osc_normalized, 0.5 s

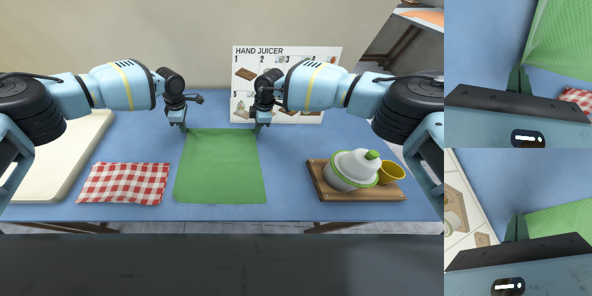R 618 -147 35, -1 -1 -100, -100 1 1, 2. L 619 162 38, 0 0 -100, -100 -1 0, 2. Base. Head 0 54. Camera 190 0 495, 59 0 -81, 0 -100 0

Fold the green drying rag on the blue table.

[-0.450, 0.010, 0.383, 0.009, -0.053, 0.004, 1.00, -0.431, 0.006, 0.350, -0.009, -0.041, 0.001, 0.99, 0.000, 0.000, 0.000, 0.000, 0.000]
